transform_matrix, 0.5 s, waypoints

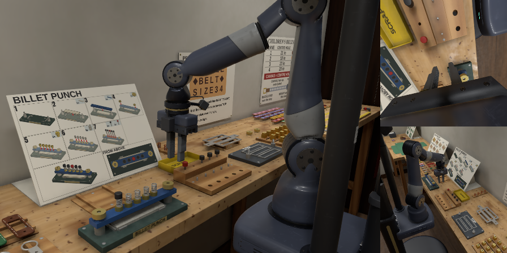R 348 187 109, 0 1 -100, -100 -1 0, 27. Base. Camera -239 779 413, 65 -72 -26, -74 -68 3
matrix: 0.013 -1.000 -0.001 0.348 -1.000 -0.013 0.010 0.187 -0.010 0.000 -1.000 0.109; gripper: 0.027
base: 0.000 0.000 0.000

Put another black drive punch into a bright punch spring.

matrix: 0.012 -1.000 0.001 0.379 -1.000 -0.012 0.003 0.043 -0.003 -0.001 -1.000 0.093
